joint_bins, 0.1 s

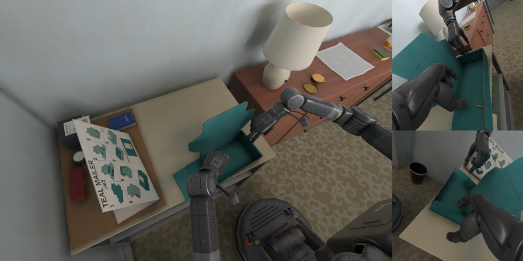R joints 78 12 -66 73 92 -75 -36, 507 68 902, -5 1 -100, -3 100 1, 76, tips 15 3 124, 24 90 125, 6 96 129, -9 40 67, -21 39 59. L joints 44 74 -32 104 110 -61 -41, 460 311 931, 11 -18 -98, -51 83 -21, 38, tips 15 -10 124, 16 -83 126, 7 -43 74, -10 -40 66, -22 -39 59. Torso joints 242. Base. Camera 309 523 1629, 43 -25 -87, -46 -89 4

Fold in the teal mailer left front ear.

128 128 128 128 128 128 128 194 128 128 128 128 128 128 128 127 127 128 128 128 128 128 128 128 128 128 128 128 128 128 103 128 128 128 128 128 128 128 128 128 128 128 128 128 128 128 128 128 128 128
